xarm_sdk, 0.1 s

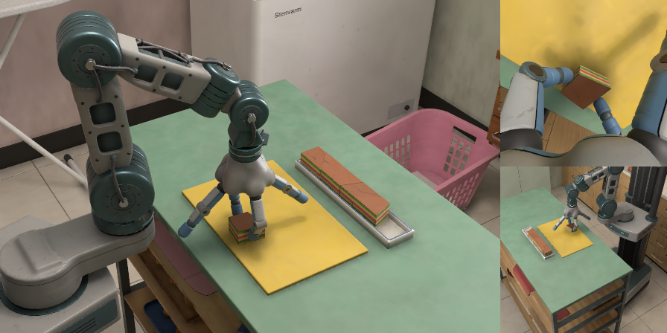R 419 -152 45, 0 0 -100, -34 -94 0, 51, tips 0 -34 158, 125 0 137, 0 36 158, -125 0 137. Base. Camera -356 -944 982, 57 57 -59, 71 -70 1
arm.set_servo_cartesian([418.7, -151.7, 44.8, 179.9, 0.1, -20.0])
arm.set_gripper_position(272)
arm.move_thumb(0.0, -33.9, 157.5)
arm.move_index(125.5, 0.0, 136.6)
arm.move_middle(0.0, 36.3, 157.8)
arm.move_ring(-125.3, 0.0, 136.7)
base.move(0.0, 0.0, 0.0)

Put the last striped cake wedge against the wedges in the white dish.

arm.set_servo_cartesian([418.7, -151.7, 44.9, 179.9, 0.1, -20.0])
arm.set_gripper_position(162)
arm.move_thumb(0.0, -30.5, 157.4)
arm.move_index(126.2, 0.0, 135.9)
arm.move_middle(0.0, 28.3, 157.8)
arm.move_ring(-126.0, 0.0, 136.0)
